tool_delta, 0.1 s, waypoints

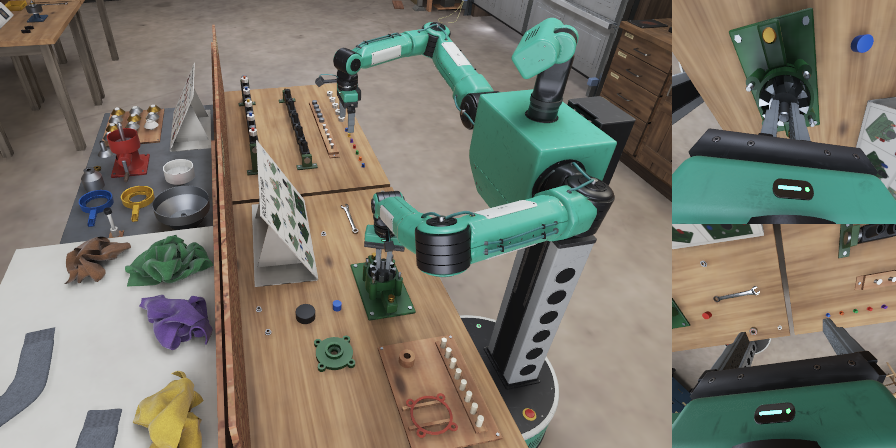R 41 789 1567, 0 100 0, -22 0 98, 110. L 142 980 1055, 0 100 -1, -98 1 19, 16. Base. Camera 1083, 0 62 78, 100 -1 0

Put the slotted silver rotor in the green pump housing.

R500500500500500500500 L500499512501499500485 B500499500
